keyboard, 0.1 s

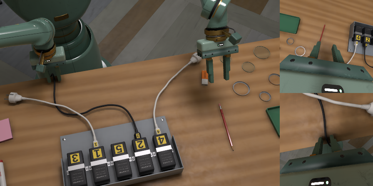R -282 948 661, 2 99 -13, -97 -1 -23, 24. L 260 805 571, 15 80 -58, -98 3 -22, 38. Camera 1768, 2 84 54, 100 -2 0

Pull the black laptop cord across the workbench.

R> f1
